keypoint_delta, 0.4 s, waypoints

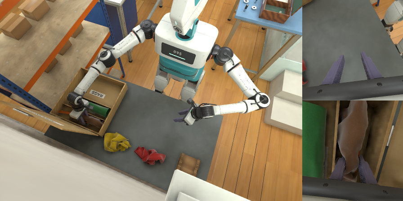R -468 1149 363, -9 98 -20, -37 -22 -90, 33. L 152 1086 368, -46 87 19, 58 13 81, 50. Base. Camera 1983, -2 91 41, 100 2 0

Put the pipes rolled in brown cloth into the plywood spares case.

R500503500507504516493496484 L500500500 B500500500
